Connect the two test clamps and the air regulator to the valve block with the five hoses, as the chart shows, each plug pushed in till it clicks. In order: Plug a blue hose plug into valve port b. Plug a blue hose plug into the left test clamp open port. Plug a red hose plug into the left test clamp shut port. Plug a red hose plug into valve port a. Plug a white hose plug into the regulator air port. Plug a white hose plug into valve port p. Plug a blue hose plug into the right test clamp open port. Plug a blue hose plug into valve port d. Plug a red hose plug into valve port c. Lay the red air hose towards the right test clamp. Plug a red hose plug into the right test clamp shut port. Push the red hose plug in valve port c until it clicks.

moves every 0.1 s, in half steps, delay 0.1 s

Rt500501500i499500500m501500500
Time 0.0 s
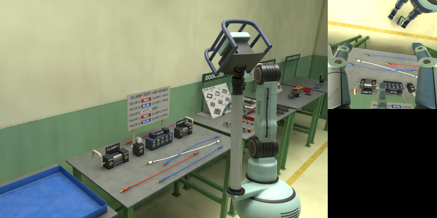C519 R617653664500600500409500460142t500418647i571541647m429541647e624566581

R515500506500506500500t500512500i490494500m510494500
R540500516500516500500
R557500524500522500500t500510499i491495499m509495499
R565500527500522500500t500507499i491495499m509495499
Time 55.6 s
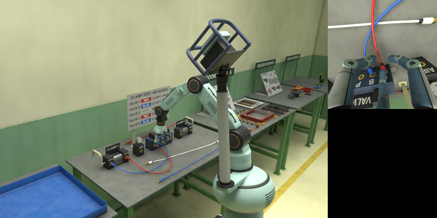C519 R495713683496600502400496492034t500476647i521512646m477514647e550594640

R485488462500462498500
R485492460498462500500m501499500
R485498460498464500500
R485502460500464498500
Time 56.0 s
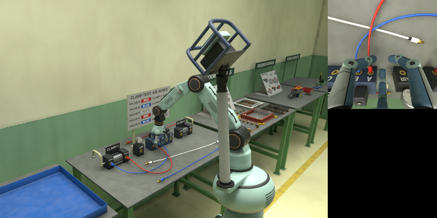C519 R492711674497600501407497464033t500476647i521512646m478513646e549592636

R483504459500464498500
R483508459498462498500
R485510460498462498500
R485510460500464498500
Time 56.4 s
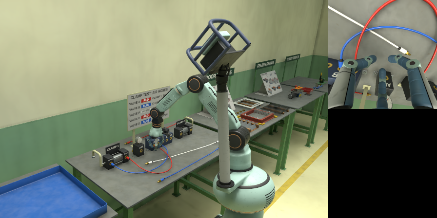C519 R489712665498600500421499439032t500476647i521512646m479512646e547592633

R485510460500464500500
R486512458500462500500
R486512458500462498500
R483512459500464498500
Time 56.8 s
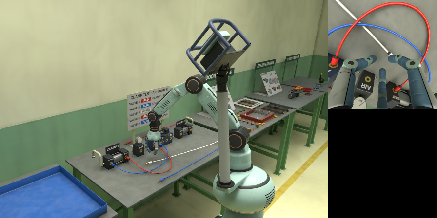C519 R486715656499600500442500419032t500476647i521512646m479512646e544593630

R485510464500466500500
R493506479500480500500
R499502494500492500500
R500500500
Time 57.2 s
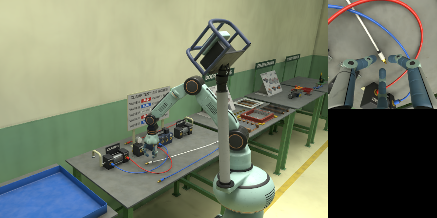C519 R484717649500600500459500409032t500476647i521512646m479512646e542593628

hold
R500504502500502500500
R504520515500506500500
R508536527500508500500
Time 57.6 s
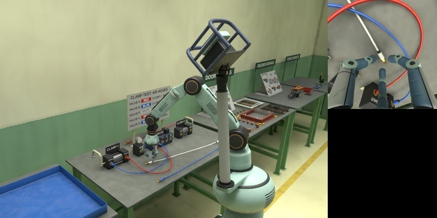C519 R484718650500600500458500409032t500476647i521512646m479512646e541594629

R508548527500508500500
R505552521500506500500
R503544510
R502532502
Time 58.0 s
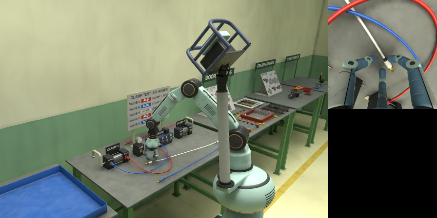C519 R485728655500600500454500411032t500476647i521512646m479512646e538601633

R502516500
R500506500
hold
hold
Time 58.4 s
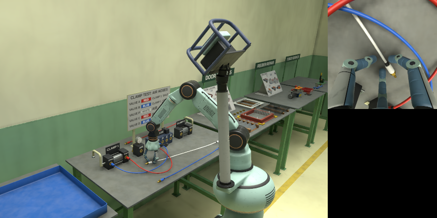C519 R485730655500600500454500411032t500476647i521512646m479512646e537601633

R500500498t500499500
R500496498
hold
Rt500505500i496498500m504498500
R500500500t500505500
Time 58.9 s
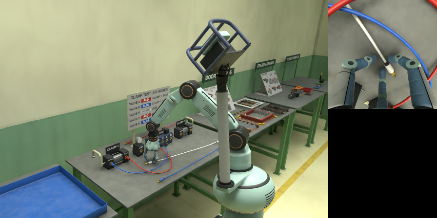C519 R485730655500600500454500411031t500476647i520512646m479512646e537601633

R500504500t500505500i496498500m504498500
Rt500505500i496498500m504498500
R500502500t500505500i496498500m504498500
Rt500505500i496498500m504497500
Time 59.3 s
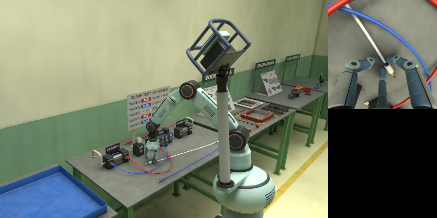C519 R485730655500600500454500411019t500483647i515509646m484509647e537601633

R500504500t500505500i496497500m504497500
Rt500505500i500499500m502499500
R500506500t500505500m499500500
Rt500505500i501501500
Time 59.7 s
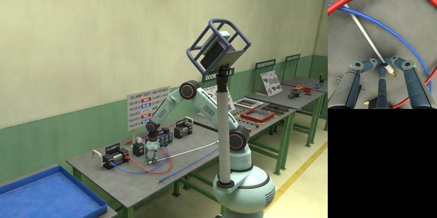C519 R485730655500600500454500411013t500489647i514508647m486508647e537601633

Rt500505500m499501500
R500508500t500505500
Rt500505500
Rt500505500
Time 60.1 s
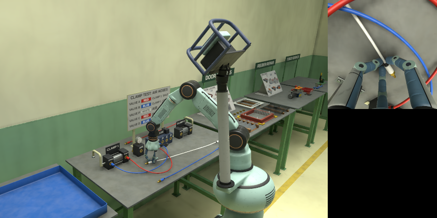C519 R485730655500600500454500411011t500494647i515509647m485509647e537601633

Rt500506500
R500508498t500505497i494495497m506496497
R500506498t500513491i482488490m518490490
R500496498500504500500t500520485i473482481m526485482
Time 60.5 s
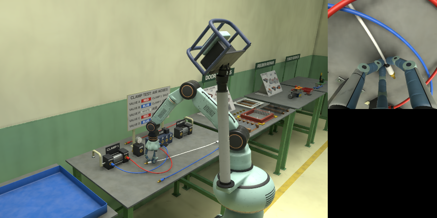C519 R485730655500600500454500411004t500497646i513509646m490505644e537601633

R500484498500512502500t500522484i472482479m525486482
R500476500500522502500t500522485
R502474502498532502500m521488484
R500472502498536502500
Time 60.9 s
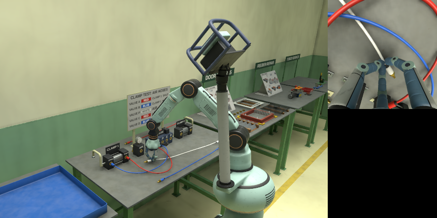C519 R485726655499600500440499420001t500497646i511508645m493504643e539598632

R500474502500538500500
R502474502500538500500
R500474502500538502500m521488484
R500474502500536502500
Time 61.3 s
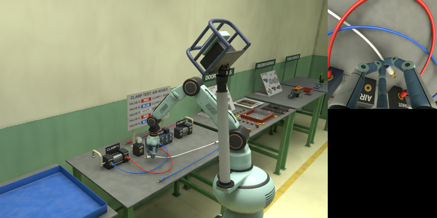C519 R485720656498600500420498441000t500498646i512508645m493504643e542595631

R500474502500536502500
R499474504500538502500
R499478504500538502500
R497494506500538502500
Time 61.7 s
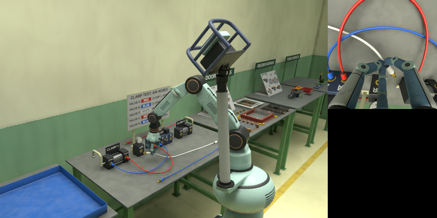C519 R485714657496600501406497466000t500498646i512508645m493504643e545592630

R495512507500536500500
R490520511500536500500
R490518511500538502500
R490518513502538502500
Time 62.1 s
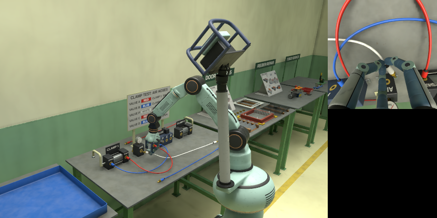C519 R484718659496600502400496494000t500498646i512508645m493504643e543594631

R488516513502536502500
R484514512502536502500
R486512514502536502500t500516490i479487487m515491490
R491506509500522502500t500510494i487492493m508495496
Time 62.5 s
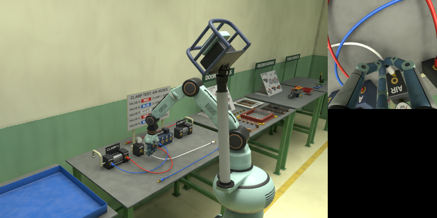C519 R481721662496600504403495522000t500498646i512508646m493504643e540598633

Rm507496496
R500500500i487492493
Rt500510494
hold
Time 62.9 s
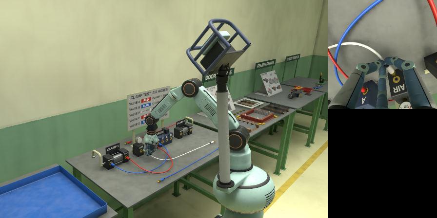C519 R480721662495600504403494525002t500497646i512507646m492505644e540598633

hold
R495502507502502500500
R490502515504506503500
R490502515
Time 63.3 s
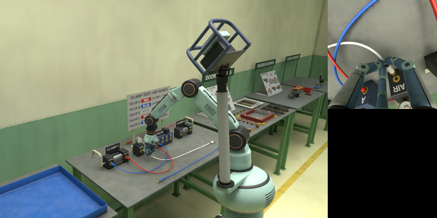C519 R479722664495600506404493526002t500497646i512507646m492505644e540599633

R492500511
R495502507
R495504507
R493502507
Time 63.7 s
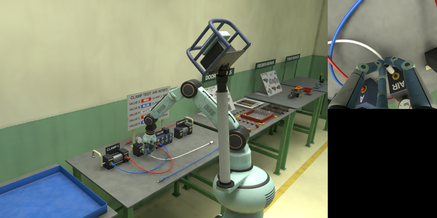C519 R478722666494600506404493527002t500497646i512507646m492505644e539600634

R491500509
hold
R498498502t500511494
Rt500513492i484491490m511494493
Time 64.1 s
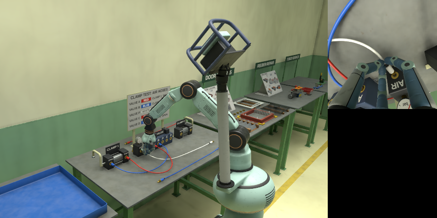C519 R477722667494600506404493527002t500497646i512507646m492504644e538601635

Rt500515491i481489488m514492491
Rt500518489i478488485m517491489
Rt500520487i476486483m519490487
Rt500522485i474485480m521488484
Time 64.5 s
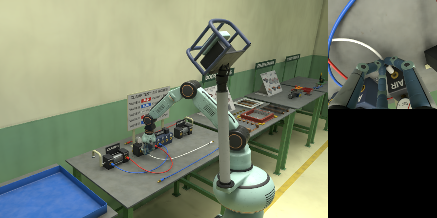C519 R477722667494600506404493527001t500497646i512507646m493504643e538601635

Ri473484479m521488483
hold
Rm521488484
R495500503
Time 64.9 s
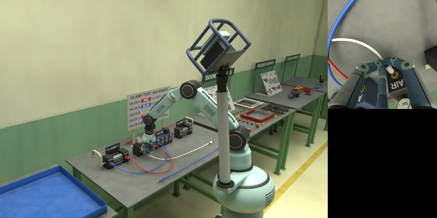C519 R477722667494600506404493527000t500497646i512507646m493504643e538601635

R491500505
R489498509
R486498512
R486500512
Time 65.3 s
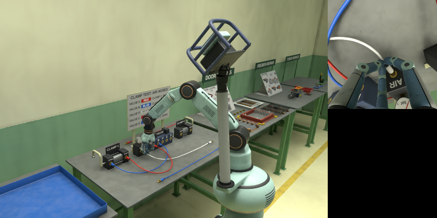C519 R475722668495600506404493527000t500497646i512506646m493503643e537603635

R484500512
R484500514t500523484
R484500516
R486500514
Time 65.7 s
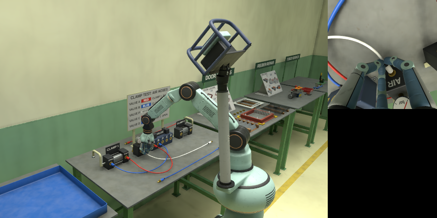C519 R474722669495600505404494527000t500496647i512505646m493502642e536604636

hold
R493500507
R500500502
R505500497
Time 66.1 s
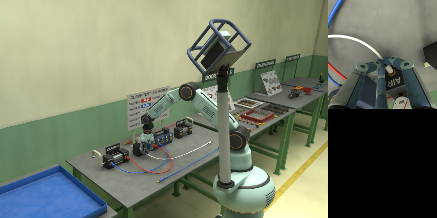C519 R474722669495600506404493527000t500496647i512505646m493502643e537604636

R507500495
hold
R503500496t500518489i480489486m515492490
R502500498t500515491i482490488m512493492
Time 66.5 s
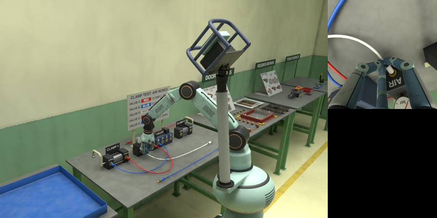C519 R474722668494600506404493527000t500497646i511506646m493503643e537603635

R500500500t500501496i492496495m502499498
Rt500486500i505503500m490506503
Rt500480501i509506501m486508504
Rt500479501i509507501m488508503
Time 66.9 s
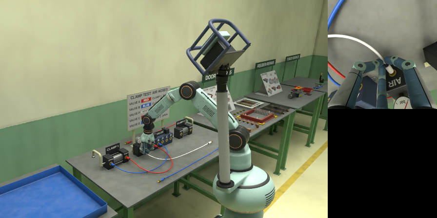C519 R474722668494600506404493527015t500486646i516508646m487507645e537603635

R500498500m491506502
Rt500496500i502502500m497503500
Rt500501500m499501500
hold
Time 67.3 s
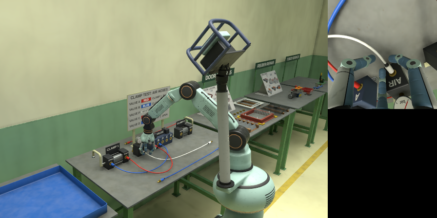C519 R474722668494600506404493527034t500475646i521513647m479512646e537603635

hold
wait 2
R510478497500504500500
R527458498500510500500
R553452513500522500500
